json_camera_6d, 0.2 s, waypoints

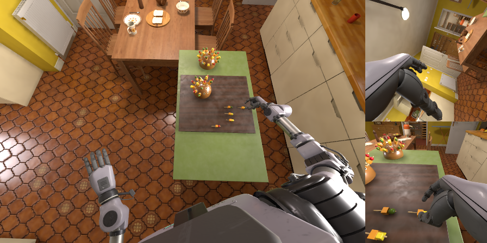R 456 -116 867, -53 20 83, 28 -88 39, 14, tips 15 26 124, 22 67 126, 5 43 74, -11 40 66, -27 38 59. L -355 186 549, -63 -27 73, -1 94 34, 96, tips 15 12 123, 26 -105 124, 5 -106 125, -16 -106 122, -40 -102 103. Base. Camera 840, 0 -31 -95
{"right": {"position": [0.456, -0.116, 0.867], "rotation": [-0.801, -0.438, -0.409, 0.281, -0.877, 0.390], "gripper": 0.014, "thumb": [0.015, 0.026, 0.124], "index": [0.022, 0.067, 0.126], "middle": [0.005, 0.043, 0.074], "ring": [-0.011, 0.040, 0.066], "little": [-0.027, 0.038, 0.059]}, "left": {"position": [-0.355, 0.186, 0.549], "rotation": [0.777, -0.209, 0.594, -0.009, 0.940, 0.342], "gripper": 0.096, "thumb": [0.015, 0.012, 0.123], "index": [0.026, -0.105, 0.124], "middle": [0.005, -0.106, 0.125], "ring": [-0.016, -0.106, 0.122], "little": [-0.040, -0.102, 0.103]}, "base": [0.000, 0.000, 0.000]}

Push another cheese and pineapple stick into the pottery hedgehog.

{"right": {"position": [0.464, -0.112, 0.868], "rotation": [-0.739, -0.546, -0.395, 0.364, -0.817, 0.448], "gripper": 0.014, "thumb": [0.015, 0.026, 0.124], "index": [0.022, 0.068, 0.125], "middle": [0.005, 0.043, 0.074], "ring": [-0.011, 0.040, 0.066], "little": [-0.027, 0.038, 0.059]}, "left": {"position": [-0.355, 0.186, 0.549], "rotation": [0.776, -0.209, 0.595, -0.009, 0.940, 0.342], "gripper": 0.096, "thumb": [0.015, 0.012, 0.123], "index": [0.026, -0.105, 0.124], "middle": [0.005, -0.106, 0.125], "ring": [-0.016, -0.106, 0.122], "little": [-0.040, -0.102, 0.103]}, "base": [0.000, 0.000, 0.000]}
